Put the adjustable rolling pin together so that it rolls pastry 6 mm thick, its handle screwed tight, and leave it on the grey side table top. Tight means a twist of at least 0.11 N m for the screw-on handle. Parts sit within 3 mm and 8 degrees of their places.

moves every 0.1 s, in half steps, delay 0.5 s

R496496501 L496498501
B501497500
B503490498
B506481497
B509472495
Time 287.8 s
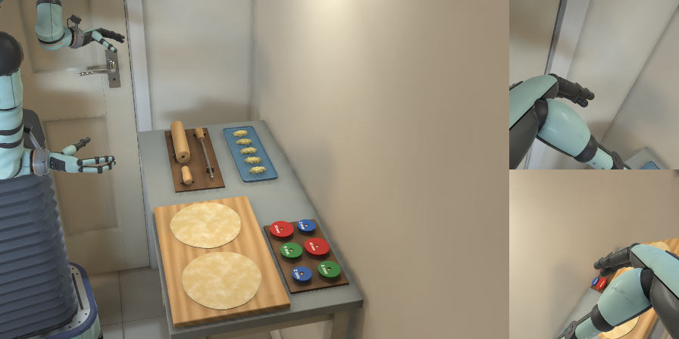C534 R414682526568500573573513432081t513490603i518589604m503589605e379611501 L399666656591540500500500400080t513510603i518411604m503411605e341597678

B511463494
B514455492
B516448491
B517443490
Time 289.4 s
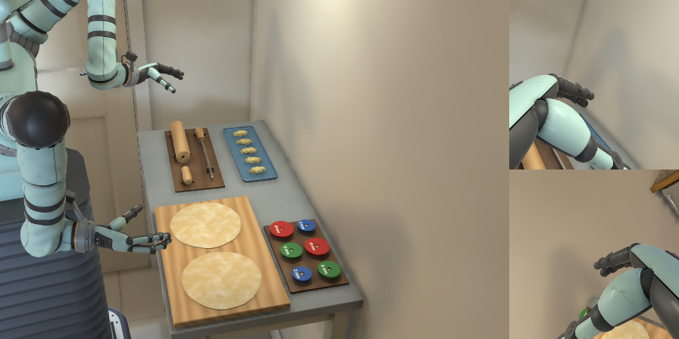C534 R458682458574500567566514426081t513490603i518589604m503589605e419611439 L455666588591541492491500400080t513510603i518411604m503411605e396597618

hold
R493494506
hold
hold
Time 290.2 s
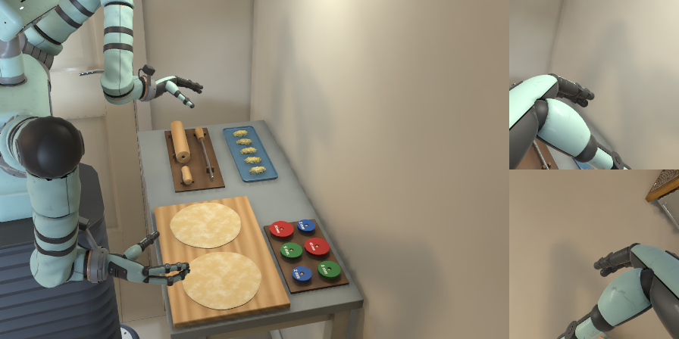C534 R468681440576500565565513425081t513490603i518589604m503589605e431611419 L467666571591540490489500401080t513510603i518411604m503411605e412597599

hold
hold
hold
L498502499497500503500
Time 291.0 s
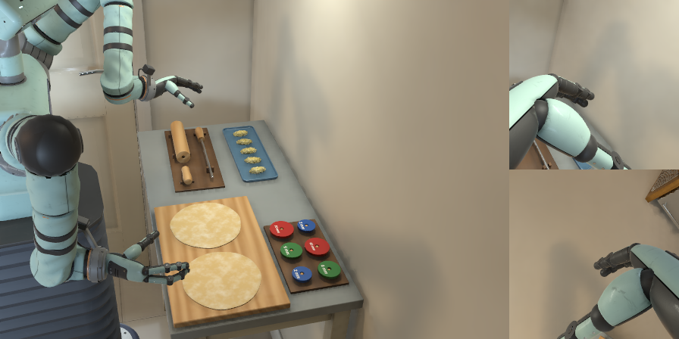C534 R468681440576500565565513425081t513490603i518589604m503589605e431611419 L468666571591540490489500401080t513510603i518411604m503411605e412597599

L482570469449488533500e524546537
L477576456436484541500e525558543
L469574444425478546500e523568552
L464566429412470551500e520578555
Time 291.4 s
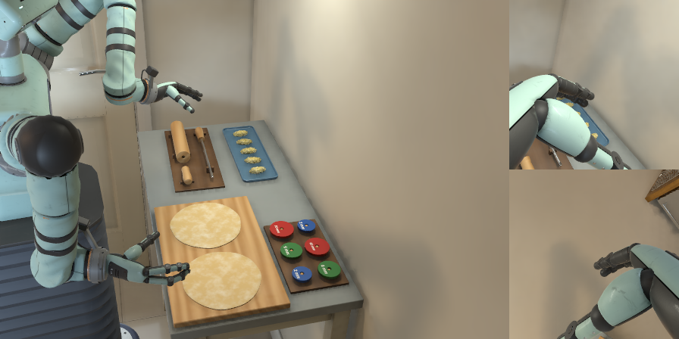C534 R468682440576500565565513425081t513490603i518589604m503589605e431611419 L467671569588546487491488401080t513510603i518411604m503411605e414599600

L462548415401462556500e514586563
L466522403391454560500e507598568
L476486397382450563500e499606568
L494444401373446563500e488610567
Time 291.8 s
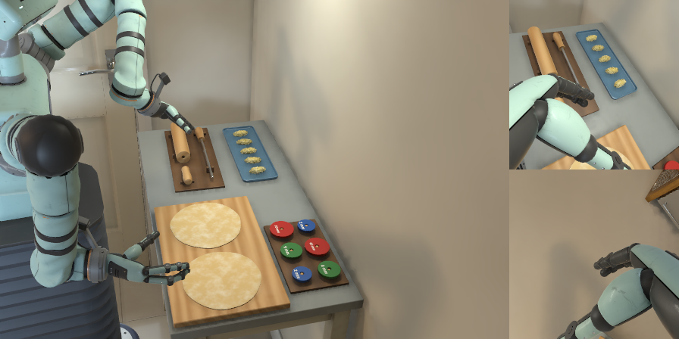C534 R468682440576500565565513425081t513490603i518589604m503589605e431611419 L464688560576559474511448415080t513510603i518411604m503410605e419609608

L517404418369446560500e479614563
L543370450367446552500e470616555
L571350497366442542500e463616548
L594354553374434531500e456612540
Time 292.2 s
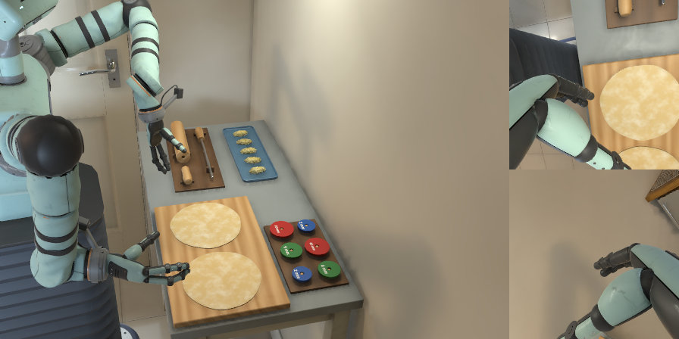C534 R468682440576500565565513425081t513490603i518589604m503589605e431611419 L456696539563559449558421481080t513510603i518411604m503410605e422627620

L608378609384424529500
L612416660397416532500e445610526
L603466697408410537500e439606521
L582520721422406544500e435598514
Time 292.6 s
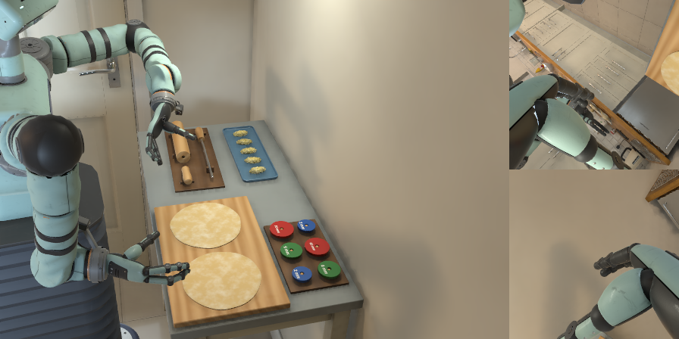C534 R468681440576500565565513425081t513490603i518589604m503589605e431611419 L463673524570526434571478567080t513510603i518411604m503410605e419650632

L553566728436410549500e433588511
L520602720448414554500e432576507
L484626702457422560500e433568504
L455634674466432562500e435558502
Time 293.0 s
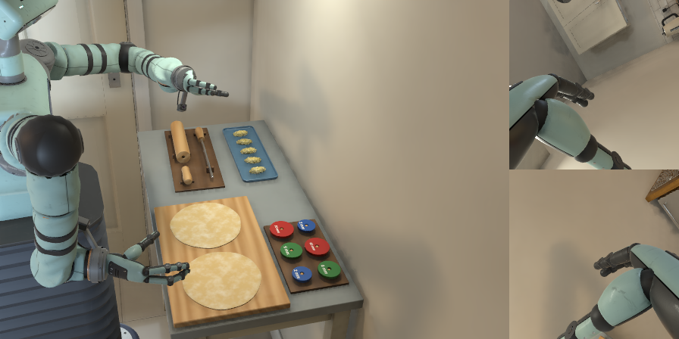C534 R468682440576500565565513425081t513490603i518589604m503589605e431611419 L488650552596507474518556581080t513510603i518411604m503410605e408670640

L434632646472442561500e440548499
L420618619478452559500e444538498
L414604594483460556500e450530498
L415588571487468549500e458524496
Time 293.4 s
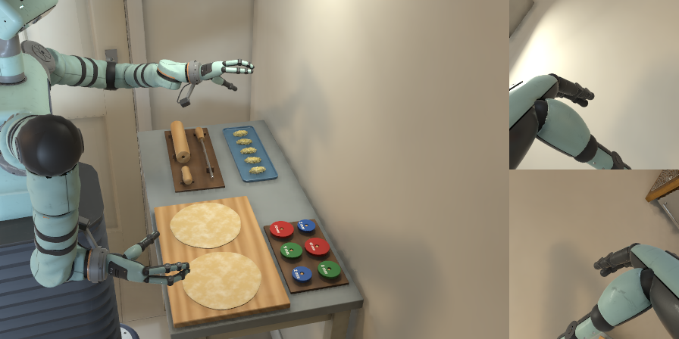C534 R468681440576500565565513425081t513490603i518589604m503589605e431611419 L497668602586544525449578538080t513510603i518411604m503410605e394687644

L422570552490478542500e464520497
L435550539492484533500e472514497
L451534527496488524500e481508499
L468520514498494515500e489504499
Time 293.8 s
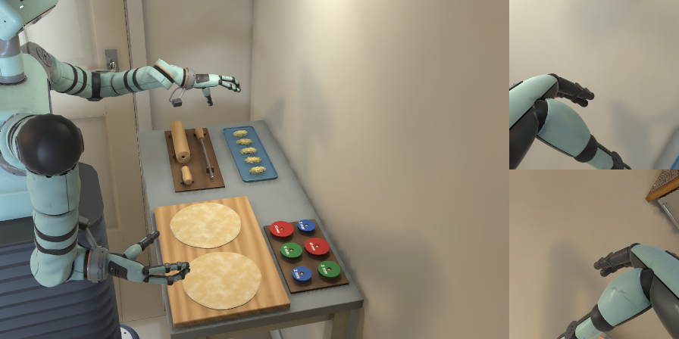C534 R468681440576500565565513425081t513490603i518589604m503589605e431611419 L481697632544581538413549496080t513510603i518411604m503410605e379697644

L483508506498498509500e498504499
Le502502500
hold
hold
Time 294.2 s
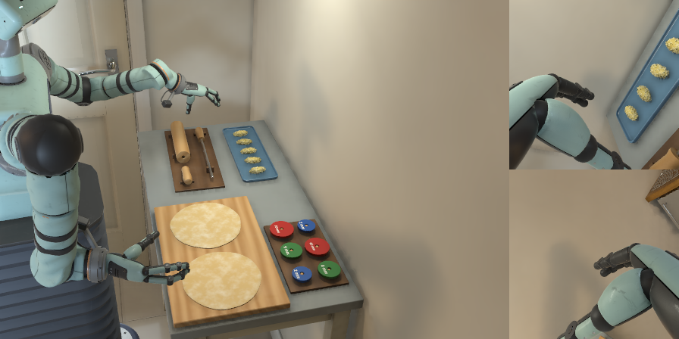C534 R468681440576500565565513425081t513490603i518589604m503589605e431611419 L464712643514592536405523479080t513510603i518411604m503410605e370701644

hold
hold
L498496500
L496494501
